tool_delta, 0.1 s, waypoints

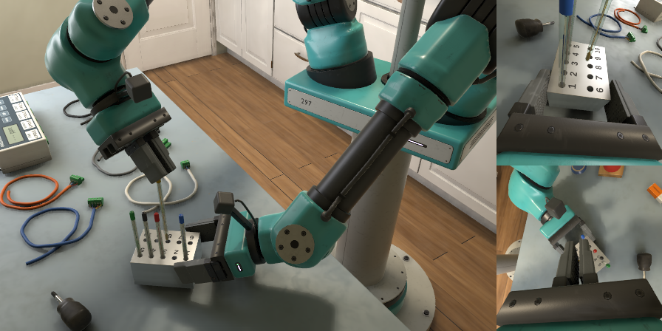R -126 404 548, 54 72 -43, -62 0 -78, 6. L -93 563 543, -95 31 9, 10 0 100, 75. Camera 606, 0 59 81, 100 0 0

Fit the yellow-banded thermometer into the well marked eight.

R493496500499500501494 L500501500499500500490
